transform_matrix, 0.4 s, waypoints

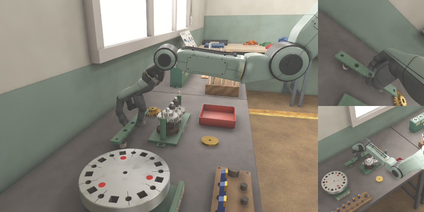R 753 118 49, -1 0 -100, 100 3 -1, 25, tips 20 35 148, 30 79 150, 8 79 150, -14 52 67. Base. Camera 417 767 395, 32 -87 -37, -94 -34 -1
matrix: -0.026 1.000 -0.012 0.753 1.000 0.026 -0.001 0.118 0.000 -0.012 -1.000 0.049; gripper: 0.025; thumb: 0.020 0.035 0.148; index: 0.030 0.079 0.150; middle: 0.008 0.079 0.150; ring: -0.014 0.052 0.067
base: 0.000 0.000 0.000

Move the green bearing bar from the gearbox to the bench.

matrix: -0.025 1.000 -0.002 0.754 1.000 0.025 0.002 0.117 0.002 -0.002 -1.000 0.032; gripper: 0.010; thumb: 0.024 0.068 0.136; index: 0.029 0.061 0.144; middle: 0.007 0.062 0.143
